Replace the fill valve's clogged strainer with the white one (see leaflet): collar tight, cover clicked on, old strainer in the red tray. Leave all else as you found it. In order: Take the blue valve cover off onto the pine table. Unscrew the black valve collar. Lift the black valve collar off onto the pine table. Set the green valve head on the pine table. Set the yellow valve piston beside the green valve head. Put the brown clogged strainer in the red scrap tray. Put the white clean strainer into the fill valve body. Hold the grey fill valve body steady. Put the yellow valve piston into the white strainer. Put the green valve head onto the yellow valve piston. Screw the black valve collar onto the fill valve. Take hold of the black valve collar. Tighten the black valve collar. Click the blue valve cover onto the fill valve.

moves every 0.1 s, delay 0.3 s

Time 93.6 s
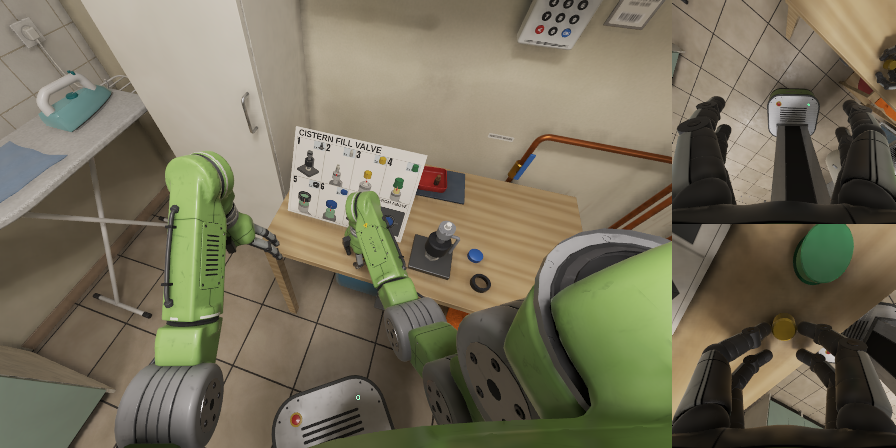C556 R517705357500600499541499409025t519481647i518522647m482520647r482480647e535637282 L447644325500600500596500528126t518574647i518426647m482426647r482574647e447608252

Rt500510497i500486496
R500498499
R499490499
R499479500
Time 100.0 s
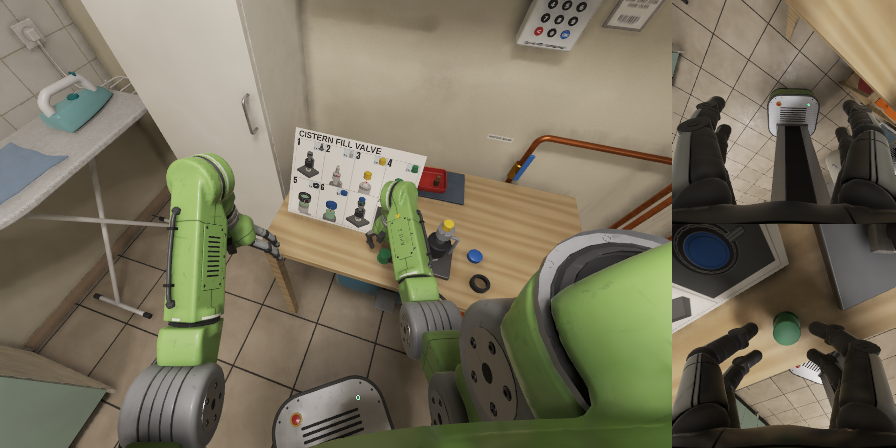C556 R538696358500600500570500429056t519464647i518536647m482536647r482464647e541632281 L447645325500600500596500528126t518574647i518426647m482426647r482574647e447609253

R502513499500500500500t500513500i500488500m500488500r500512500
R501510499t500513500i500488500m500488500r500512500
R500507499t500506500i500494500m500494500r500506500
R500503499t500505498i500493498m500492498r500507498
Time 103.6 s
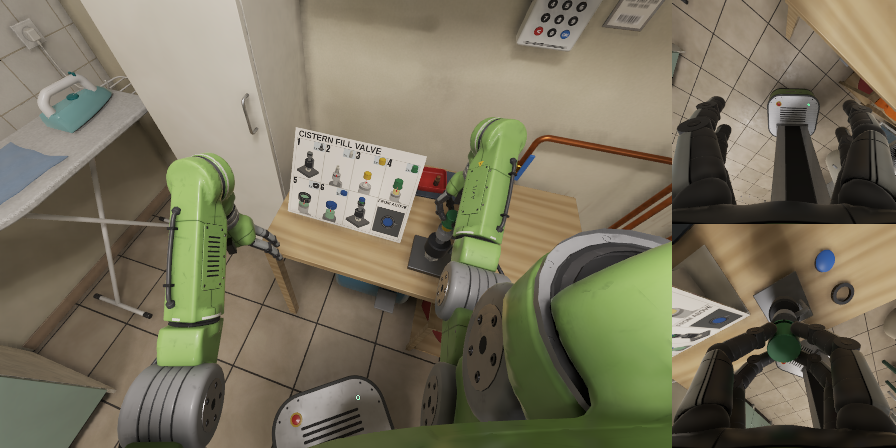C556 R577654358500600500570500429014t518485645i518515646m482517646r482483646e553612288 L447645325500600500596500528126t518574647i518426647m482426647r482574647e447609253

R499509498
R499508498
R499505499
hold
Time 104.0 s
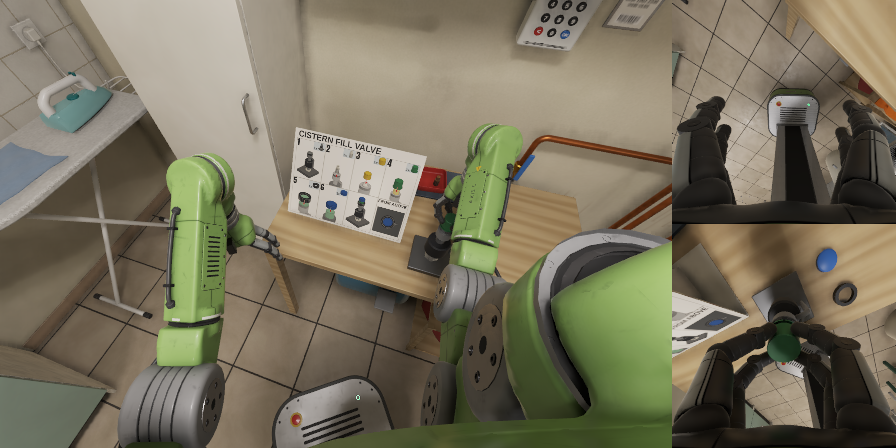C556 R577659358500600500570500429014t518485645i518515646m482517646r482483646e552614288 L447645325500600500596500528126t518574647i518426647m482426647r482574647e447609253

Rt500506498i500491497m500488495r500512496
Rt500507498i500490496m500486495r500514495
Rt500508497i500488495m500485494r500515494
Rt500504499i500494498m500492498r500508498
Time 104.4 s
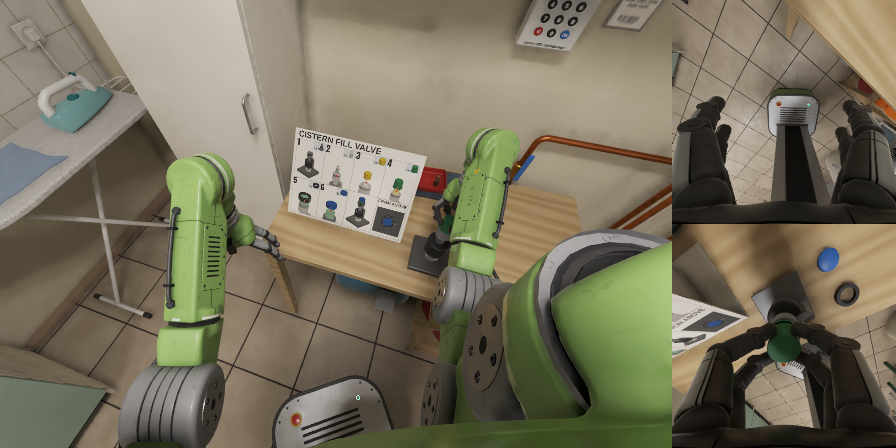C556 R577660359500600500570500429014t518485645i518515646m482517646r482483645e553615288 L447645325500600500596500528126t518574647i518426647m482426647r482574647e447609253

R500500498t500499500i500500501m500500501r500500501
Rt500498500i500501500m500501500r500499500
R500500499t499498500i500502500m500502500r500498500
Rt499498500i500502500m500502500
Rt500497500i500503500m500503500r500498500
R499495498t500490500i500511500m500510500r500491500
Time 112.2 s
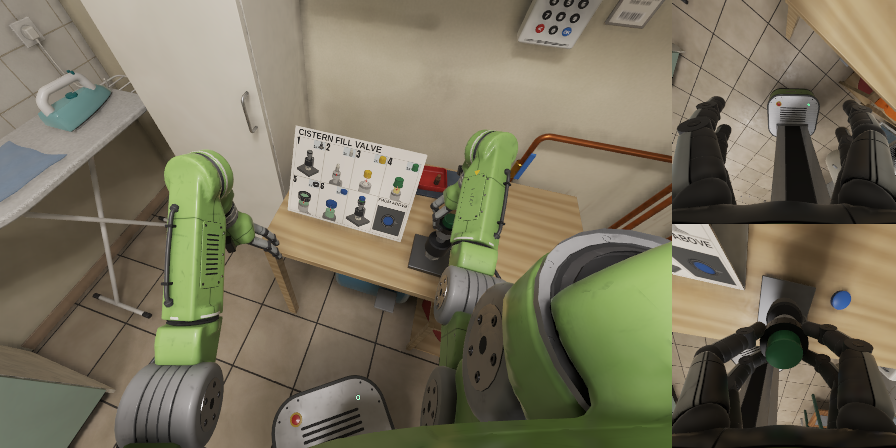C556 R577661358500600500600500491038t519473646i518527646m482527646r482473646e552613287 L447643325500600500596500528126t518574647i518426647m482426647r482574647e447608253

hold
hold
R499502500500525500500
R498501500500550500500
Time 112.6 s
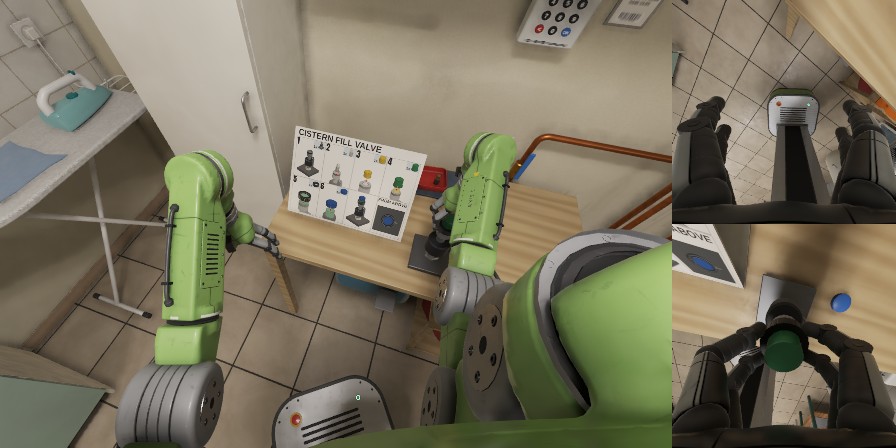C556 R577662359500600500600500493038t519474646i518527646m482528646r482473646e552613287 L447643325500600500596500528126t518574647i518426647m482426647r482574647e447608253

R498500500500560500500
R499500500500561500500
R499500500501561500500
R499500500501561500500
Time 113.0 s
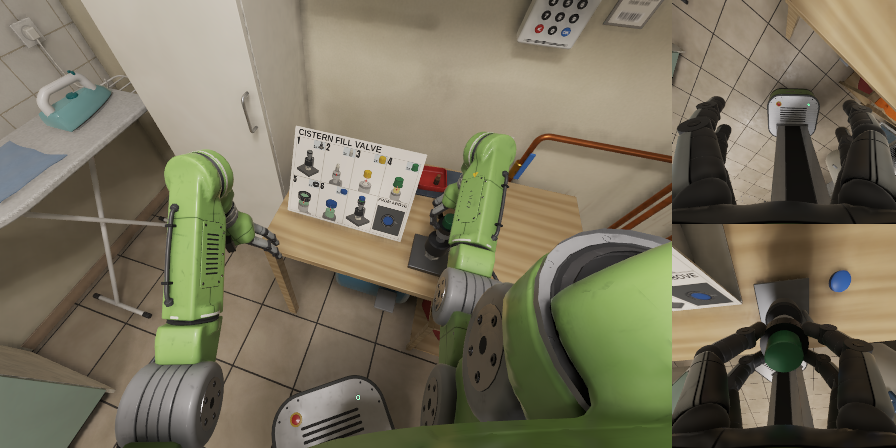C556 R577662359501600500586499449038t519474646i518527646m482528646r482473646e552615287 L447643325500600500596500528126t518574647i518426647m482426647r482574647e447608253

R499500500500561501500
R499501500500561501500
R499500500500561500500
R499500500500561500500i500478493m500477492e500502501
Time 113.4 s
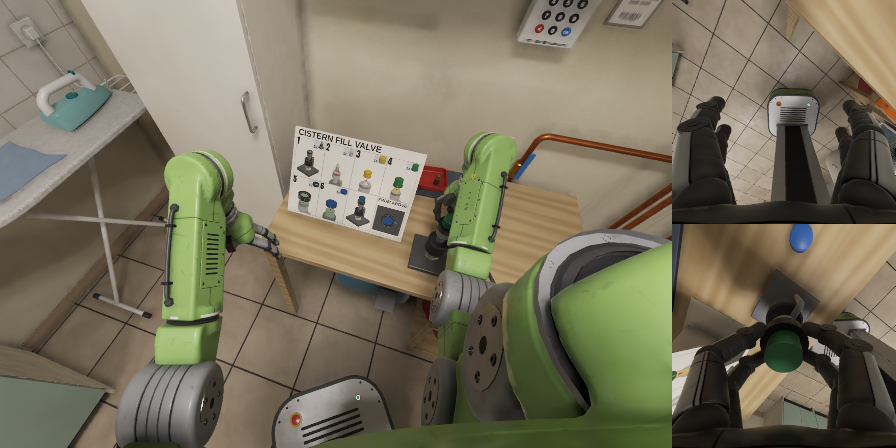C556 R577662358500600500514500401038t519474646i518527646m482528646r482473646e553619288 L447643325500600500596500528126t518574647i518426647m482426647r482574647e447608253

R499501500500561500500
R499501500500561500500
R499500500500561500500
R499500500500561500500
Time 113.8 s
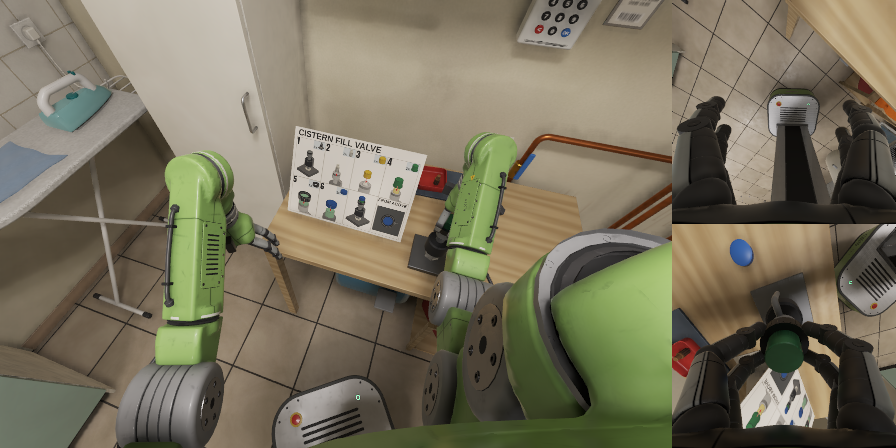C556 R577663358500600500424500435038t519474646i518527646m482528646r482473646e553623289 L447644325500600500596500528126t518574647i518426647m482426647r482574647e447609253

R499500500501561500500
R499500499501561500500
R499500499500561501500
R499500499500561501500
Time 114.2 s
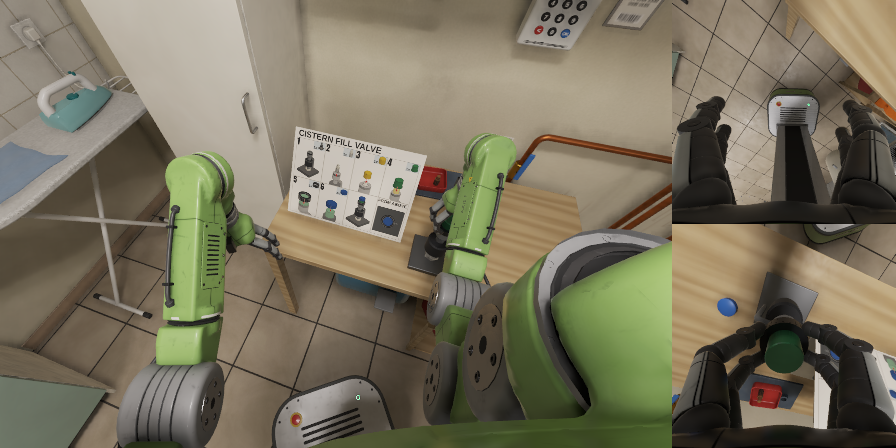C556 R577663358500600500402500518038t519473646i518527646m482527646r482473646e553627290 L447644325500600500596500528126t518574647i518426647m482426647r482574647e447609253

R499500499500561500500
R499500499500561500500
R499500499501561500500
R499500499501557500500
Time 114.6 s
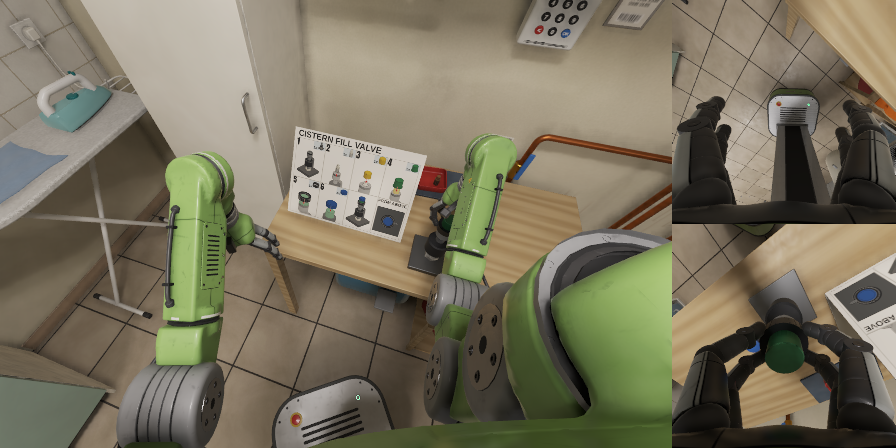C556 R577663358500600500453500588038t519473646i518527646m482527646r482473646e553628290 L447644325500600500596500528126t518574647i518426647m482426647r482574647e447609253

R498500499500536500500
hold
hold
R499500499
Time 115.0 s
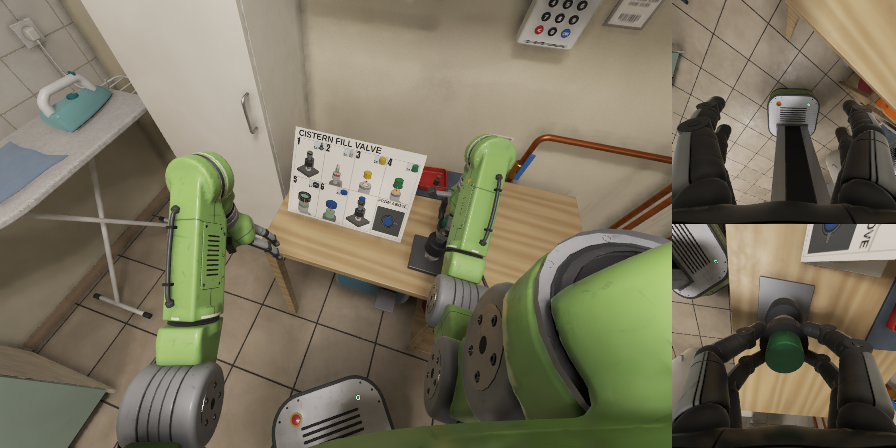C556 R577663358500600500526500597038t519473646i518527646m482527646r482473646e553629290 L447644325500600500596500528126t518574647i518426647m482426647r482574647e447609253

Rt499511497i500484496m500483495r500517495
R499500499500499500500t500504499i500494499m500494499r500506499
R499500500t500499500i500501500m500501500r500499500
R499500500500499500500t500499500i500501500m500501500r500499500
Rt500499500i500502500m500502500r500499500
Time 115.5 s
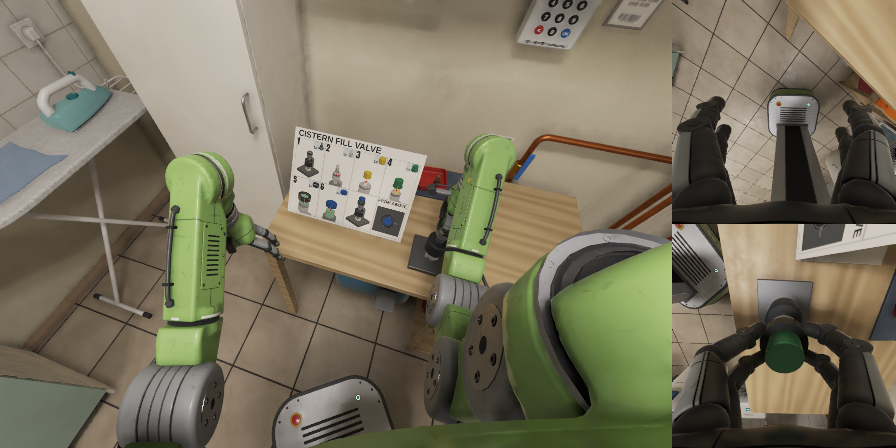C556 R577663358500600500526500596039t519473646i518527646m482528646r482472646e553628291 L447644325500600500596500528126t518574647i518426647m482426647r482574647e447609253

Rt500498500i500502500m500502500r500499500
R499500499501496500500t500494500i500506500m500506500r500495500e499498499
R499500499501475500500t499493500i500506500m500506500r500494500
R500499499500453500500t499495500r500494500
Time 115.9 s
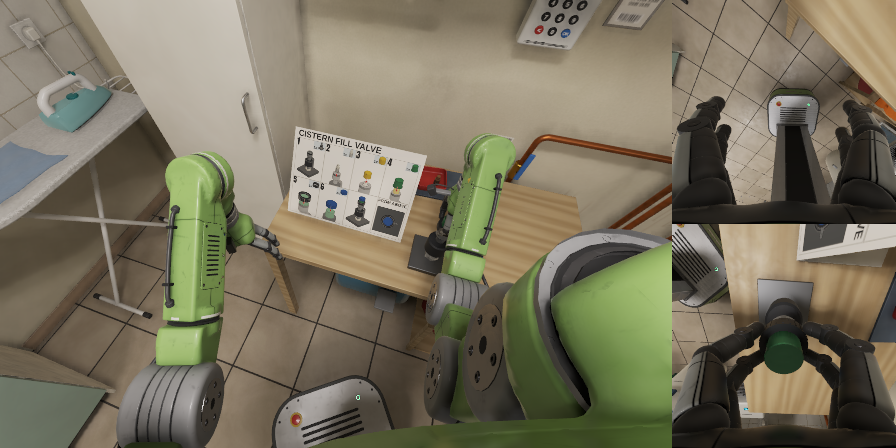C556 R577663358500600500525500597043t520471646i518529646m482530646r482470646e553628291 L447644325500600500596500528126t518574647i518426647m482426647r482574647e447609253

R500499498500443500500r500498500
R499498499500441500500
R499499499500441500500
R500499499500441500500
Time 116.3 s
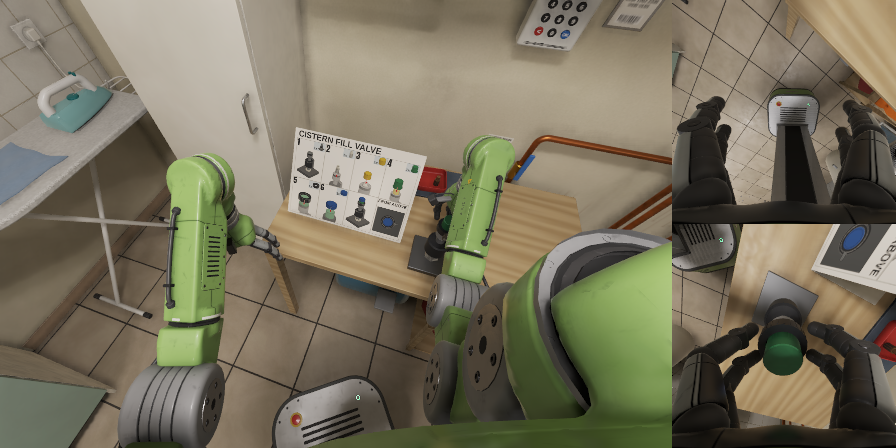C556 R577664358500600500468500595055t519464646i518535646m482535646r482464646e553626289 L447645325500600500596500528126t518574647i518426647m482426647r482574647e447609252

R500499499500441500500
R499499498500441500500
R499499498500441500500
R499499499500441500500
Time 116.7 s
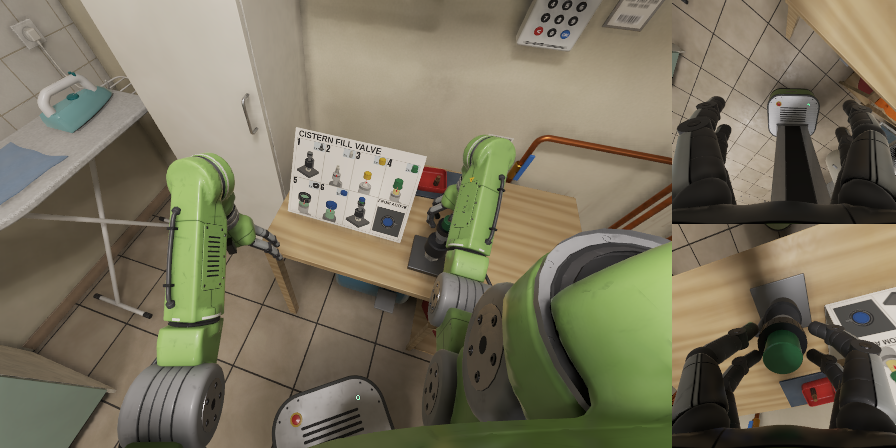C556 R577664358500600500406500535055t519464646i518535646m482536646r482464646e553622288 L447645325500600500596500528126t518574647i518426647m482426647r482574647e447609253

R500499499501441500500
R500499499501441500500
R499499499500440500500
R499499499500440500500
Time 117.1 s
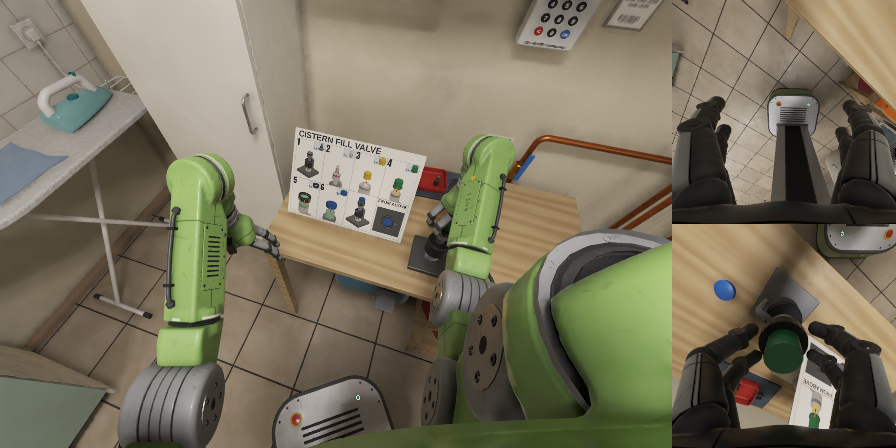C556 R577664358500600500414499449055t519464646i518535646m482536646r482464646e552619287 L447645325500600500596500528126t518574647i518426647m482426647r482574647e447609253

R500499498500441500500
R500498498501441500500
R499499499501441500500
R499499499500441499500
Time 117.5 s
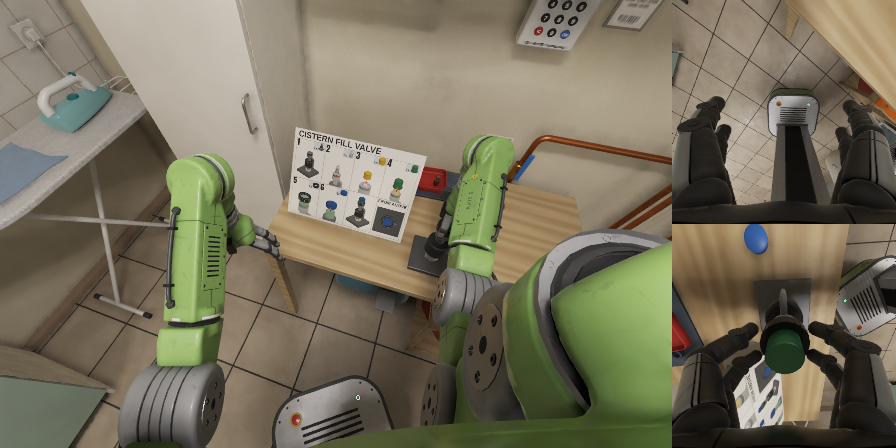C556 R577664358500600499475499403055t519464646i518535646m482536646r482464646e552615287 L447645325500600500596500528126t518574647i518426647m482426647r482574647e447609253

R500499499500441499500
R499499499500445500500e500498499
R499499499500466500500
R500499499500487500500
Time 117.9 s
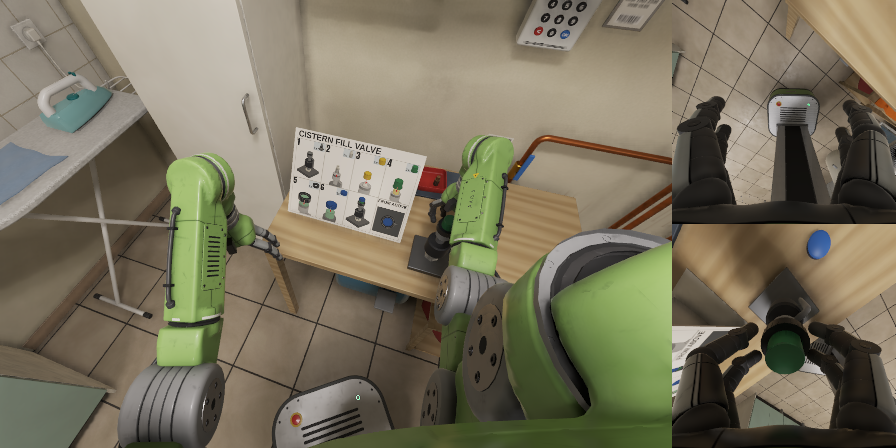C556 R577664358501600500568499426055t519464646i518535646m482536646r482464646e552610286 L447645325500600500596500528126t518574647i518426647m482426647r482574647e447609253

hold
hold
R499499498500500500500t500502500i500498500m500498500r500503500
R499499498500498500500t500505500i500496500m500495500r500508500
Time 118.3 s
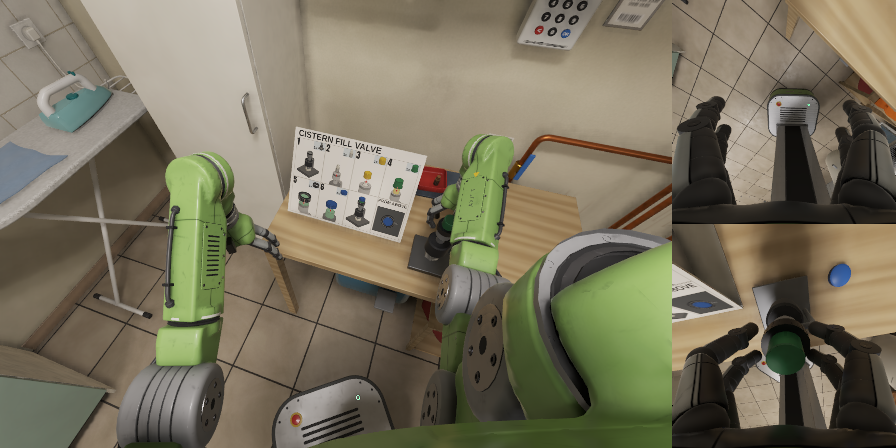C556 R577664358500600500587499451055t519464646i518535646m482536646r482464646e552610286 L447644325500600500596500528126t518574647i518426647m482426647r482574647e447609253

Rr500505500
Rt500505500i500496500m500495500r500505500
Rt500504500i500496500m500495500r500505500
R500499499501504500500t500504500i500496500
R500499499501525500500t500503500i500496500m500501500
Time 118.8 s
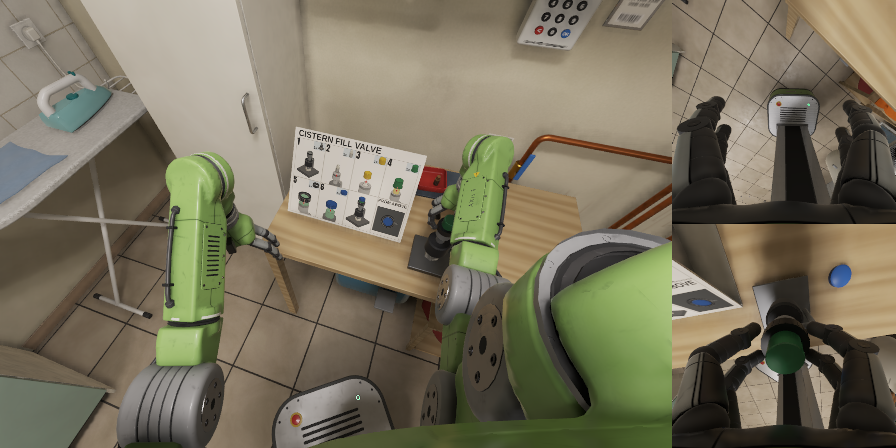C556 R577664358500600500588499453048t519469646i518532646m482532646r482469646e552610286 L447644325500600500596500528126t518574647i518426647m482426647r482574647e447609253

R499499499500548500500t500505499i500493499m500492498r500508498
R499500499500558500500t500516495i500477493m500476492r500524492
R499500499500560500500t500525490i500464485m500462485r500536484
R499499499500560500500t500523491m500465486r500534485
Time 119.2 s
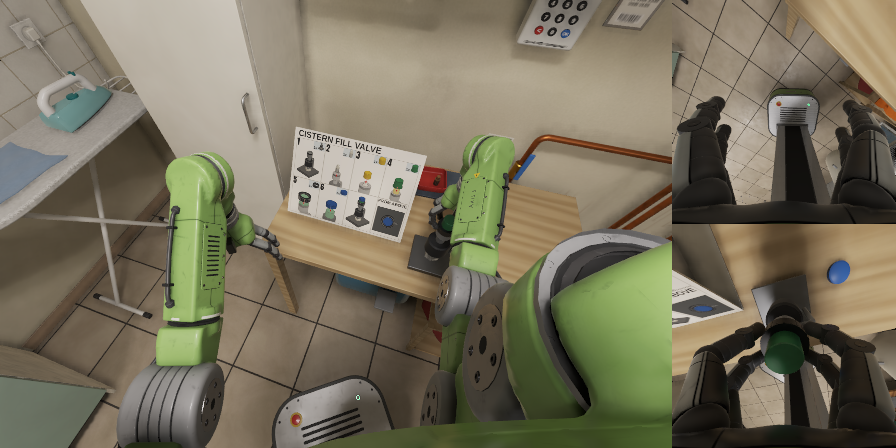C556 R577664358500600500580500440042t519472646i518530646m482530647r482472647e552611286 L447644325500600500596500528126t518574647i518426647m482426647r482574647e447609253

R499499499500560500500t499520492i500469488m500469488r500530487
R499499499500560500500t499517494i500473490m500473490r500527489
R499499499500560500500t499516495i500475492m500475492r500525491
R499499499500560500500t499515495i500476492m500476492r500524491
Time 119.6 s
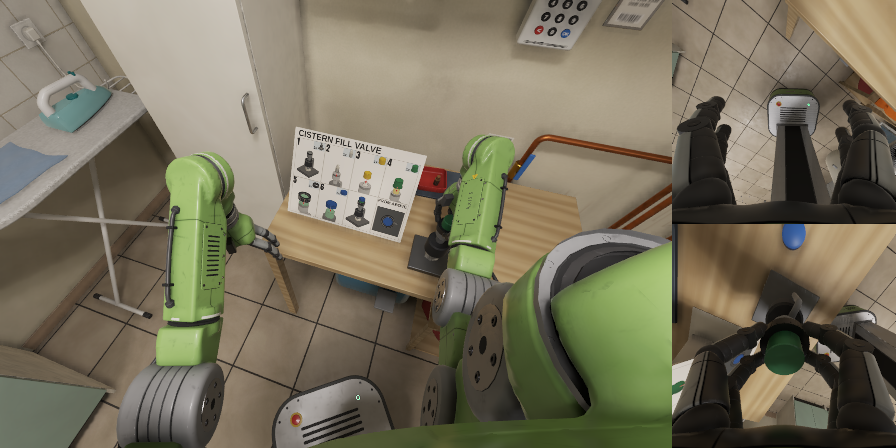C556 R577664358500600500504500400037t519475646i518527646m482527646r482475646e552615287 L447644325500600500596500528126t518574647i518426647m482426647r482574647e447609253

R498499499500560500500i500477493m500477493r500523492
R498499499500560500500t499514495i500478493m500478493
R498499499500560500500r500523492
R498499499500560500500e500506503
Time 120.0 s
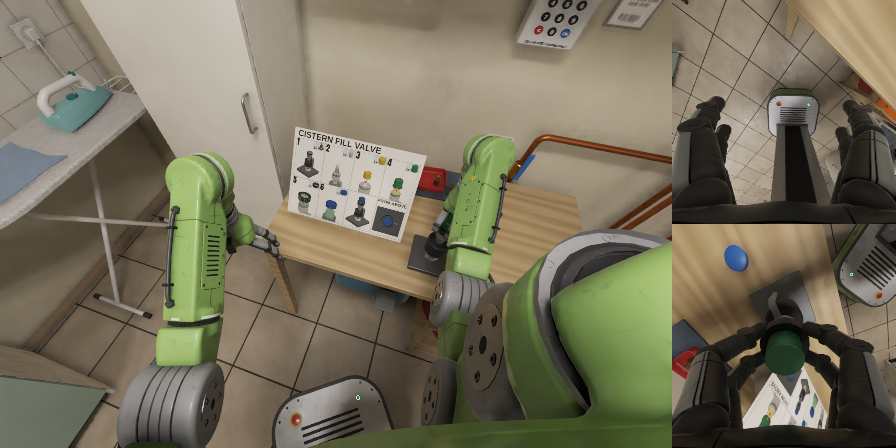C556 R577664358500600500417500444037t519474646i518528646m482527646r482474646e552621288 L447644325500600500596500528126t518574647i518426647m482426647r482574647e447609253

R498499500500559500500e500501501
R498499500500559500500e500500501
R498499500500560500500e500500500
R498499500501560500500t500516495i500477493m500477493r500525492e500500500
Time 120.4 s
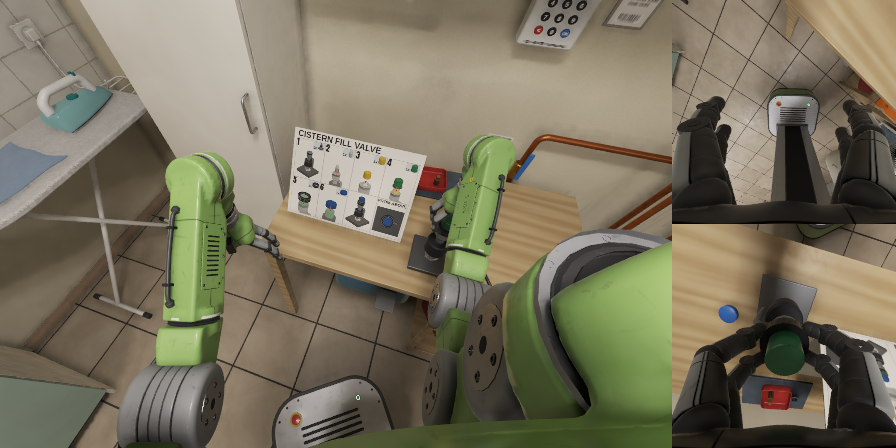C556 R577664358500600500405500530038t519474646i518527646m482527646r482474646e553624289 L447644325500600500596500528126t518574647i518426647m482426647r482574647e446609253

R499499500501560500500e500500500
R499499500500560500500
R499499500500560500500e500502502
R498499500501560500500t499516495i500479493m500479493r500524492e500499501
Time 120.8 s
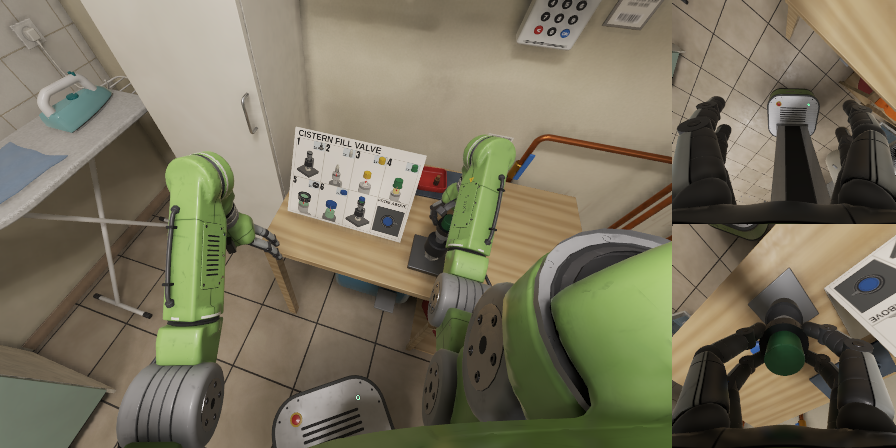C556 R577664358500600500453500589038t519473646i518527646m482527646r482473646e553624289 L447644325500600500596500528126t518574647i518426647m482426647r482574647e446609253

R498499500501556500500
R499499500500535500500
hold
Rt499515495i500480493m500480494
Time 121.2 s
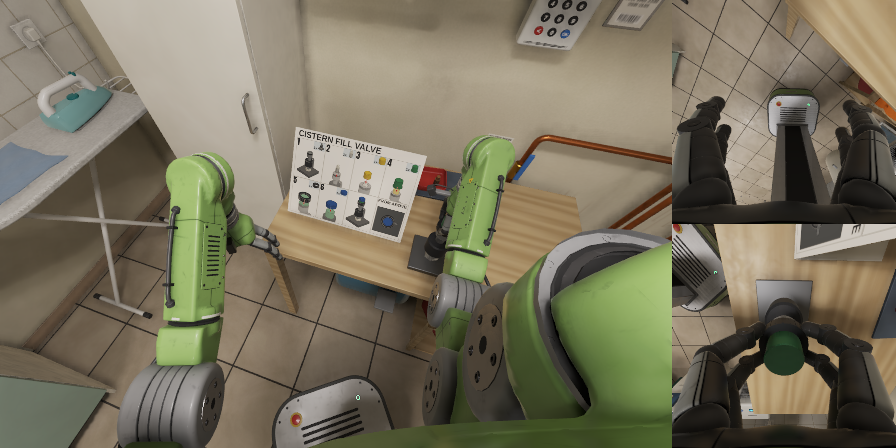C556 R577664358500600500550500587037t519474646i518527646m482527646r482473646e553625289 L447645325500600500596500528126t518574647i518426647m482426647r482574647e447609253

hold
R499499500501499500500t500511497i500485496m500485496r500518495
R499499500501498500500t500504499i500495499m500495499r500506499
R499499500500497500500t500499500i500501500m500501500r500499500
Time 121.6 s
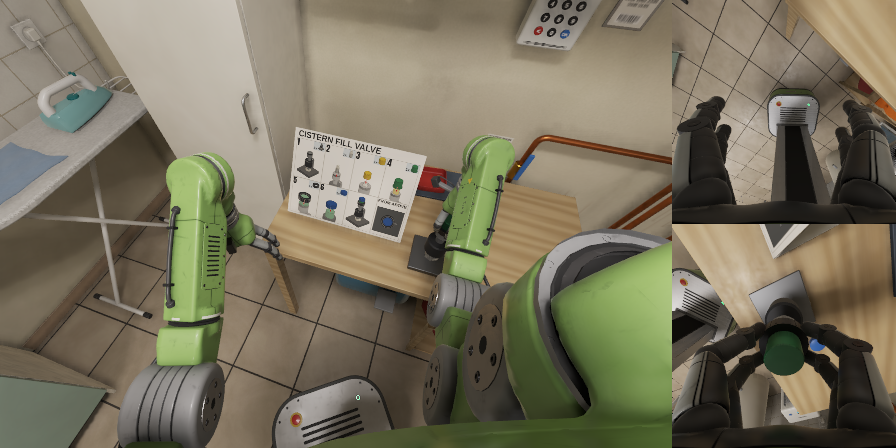C556 R577664358500600500567500574037t519473646i518527646m482527646r482473646e553626289 L447645325500600500596500528126t518574647i518426647m482426647r482574647e447609253

Rt500499500i500501500m500501500r500499500
Rt500498500i500501500m500502500r500499500
Rt500498500i500502500m500502500r500499500
R499499499501495500500t500495500i500505500m500505500r500495500
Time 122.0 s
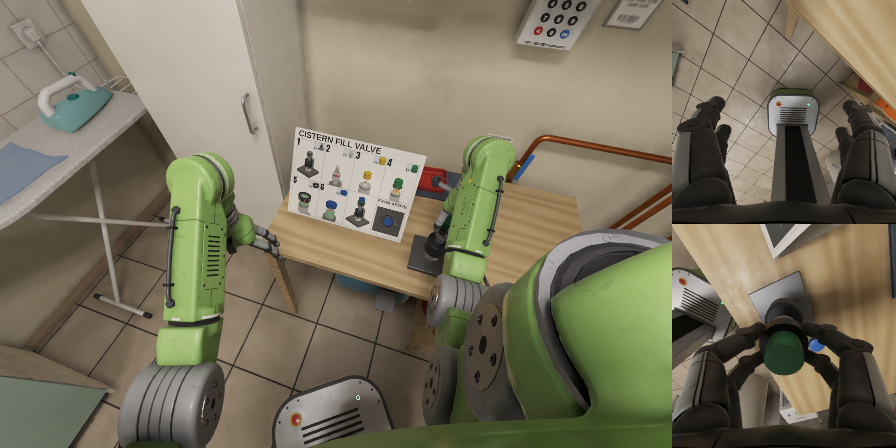C556 R577664358500600500566500576041t519472646i518528646m482528646r482471647e553626289 L447645325500600500596500528126t518574647i518426647m482426647r482574647e447609253

R499499499501475500500t500494500i500506500m500507500r500494500
R499499498500453500500m500505500r500494499
R500499498500442500500r500497500
R500499499500440500500
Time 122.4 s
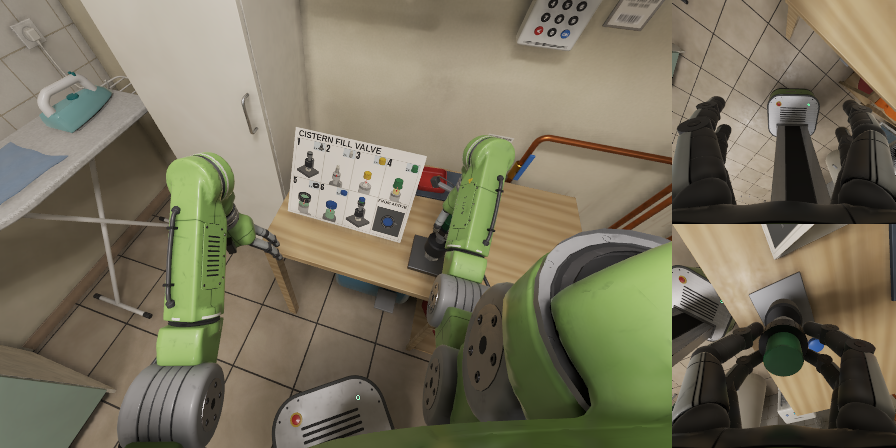C556 R577664358500600500563500577045t519469646i518530646m482531646r482469647e553626289 L447645325500600500596500528126t518574647i518426647m482426647r482574647e447609253

R500499499500441500500r500501500
R499499499500441500500r500501500
R499499499500441500500
R499499499500441500500
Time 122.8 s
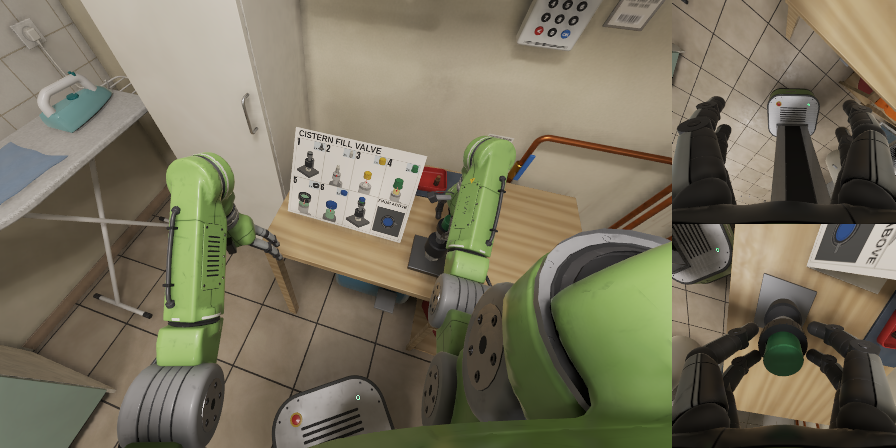C556 R577664358500600500479500598054t519465646i518534646m482535646r482464646e553622288 L447645325500600500596500528126t518574647i518426647m482426647r482574647e447609253

R500499498500441500500
R500499499501441500500
R500499499501440500500
R499499498500440499500
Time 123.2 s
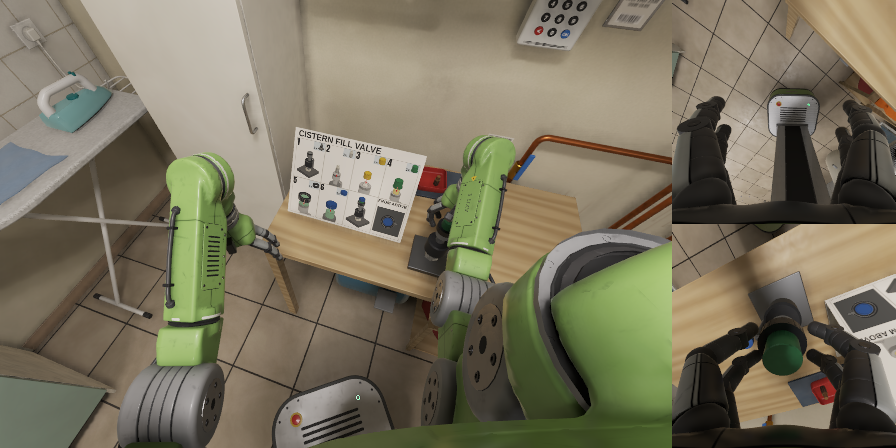C556 R577664358499600500417500555054t519464646i518535646m482535646r482464646e552619287 L447645325500600500596500528126t518574647i518426647m482426647r482574647e447609253

R499499499500441499500
R499499499500441500500
R499499499500441500500
R500499499500441500500
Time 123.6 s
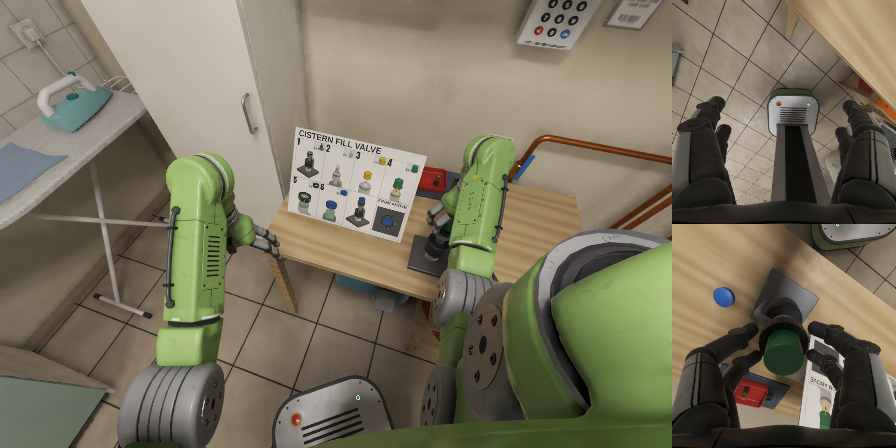C556 R577664358500600500409500459054t519464646i518535646m482535646r482464646e552614287 L447645325500600500596500528126t518574647i518426647m482426647r482574647e447609253

R500499499500441500500
R500499498501440500500e499499499
R499499498501441500500e499503499
R499499499500445500500e500502500
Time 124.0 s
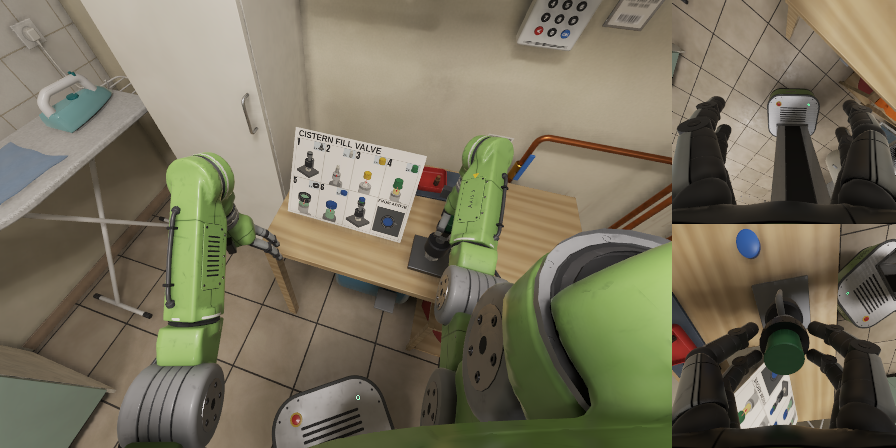C556 R577664358500600499463499407054t519464646i518535646m482535646r482464646e552611286 L447645325500600500596500528126t518574647i518426647m482426647r482574647e447609253

R500498499500465500500
hold
R500499499500498500500
R499499499
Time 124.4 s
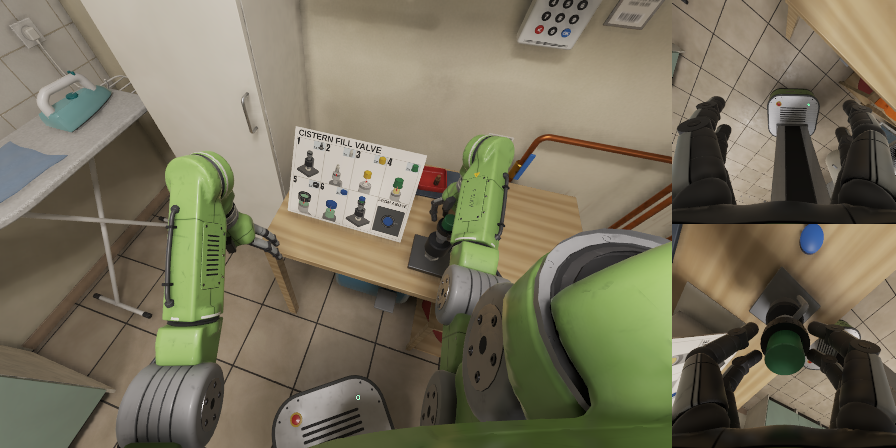C556 R577664358500600500553500415054t519464646i518535646m482535646r482464646e552610286 L447644325500600500596500528126t518574647i518426647m482426647r482574647e447609253

hold
Rt499502500i500498500m500498500r500503500
R500499499501499500500t499508500i500496500m500496500r500505500
Rt500504500
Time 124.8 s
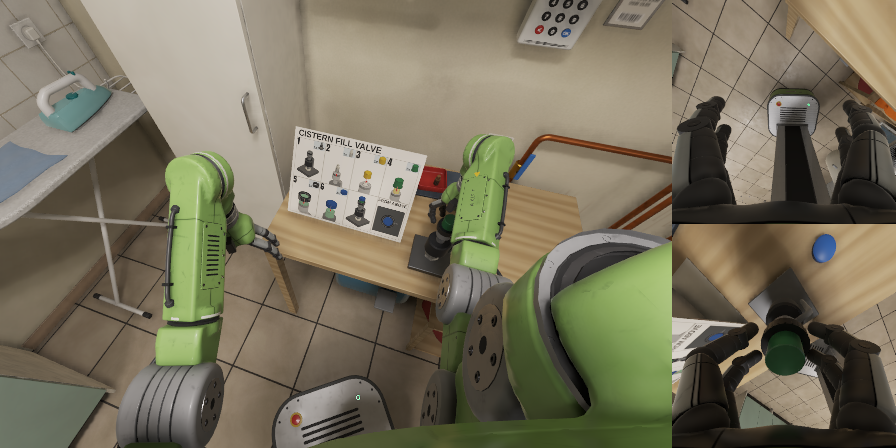C556 R577664358500600499557500418054t519464646i518535646m482535646r482464646e552610286 L447644325500600500596500528126t518574647i518426647m482426647r482574647e447609253

R500499499500499500500t500504500i500496500m500496500r500505500
Rt500504500i500496500m500496500r500505500
R499499499i500496500m500496500r500505500
R499499499500504500500t500502499i500496499m500495499r500504499
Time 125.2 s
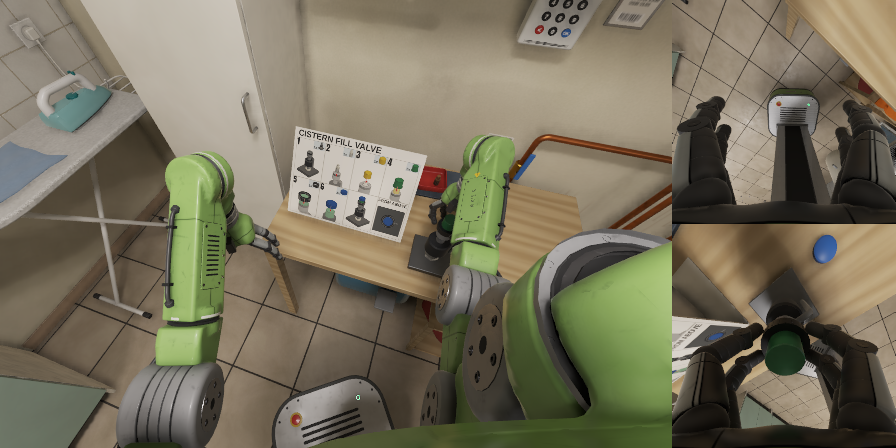C556 R577664358500600500558500419046t518470646i518532646m482532646r482468646e552610286 L447644325500600500596500528126t518574647i518426647m482426647r482574647e447609253

R499499499500525500500t500514496i500476493m500476493r500522493
R499499499500547500500t500527490i500460483m500460483r500538483
R499499499500558500500t500530487i500457479m500456479r500542479
R499499499500560500500t500526489i500461482m500461482r500538482
